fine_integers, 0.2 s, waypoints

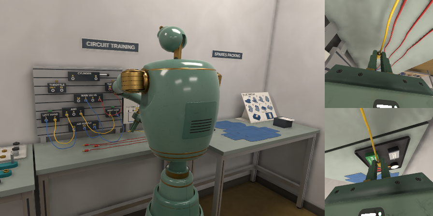R 451 -366 86, -1 -51 -86, 100 -3 1, 12. L 470 64 60, 3 50 -87, -100 5 0, 12. Base. Camera -888 647 523, 84 -51 -20, -51 -86 5
45135,-36613,8567,19455,18901,-5272,1176,46982,6387,5966,-18692,19694,5003,1176,0,0,0

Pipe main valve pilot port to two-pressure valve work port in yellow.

40310,-35961,11619,19469,18894,-5310,0,41018,5743,11257,-18798,19618,5081,0,23,-3,-10
